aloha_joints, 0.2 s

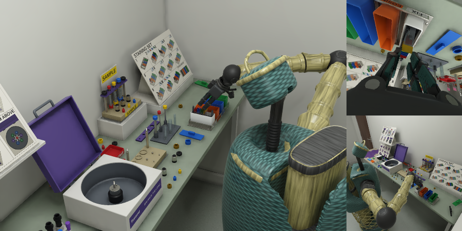R joints 148 67 43 131 -94 -56 39, 648 -277 930, 56 19 -81, -39 92 -5, 25. Torso joints 432. Base. Camera -598 977 1922, 66 -55 -52, -65 -76 -2
[2.577, 1.171, 0.759, 2.291, -1.641, -0.974, 0.680, 0.23, 0.432, 0.000, 0.000, 0.000]

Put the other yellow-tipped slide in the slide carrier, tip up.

[2.570, 1.180, 0.755, 2.286, -1.631, -0.963, 0.671, 0.19, 0.432, 0.000, 0.000, 0.000]
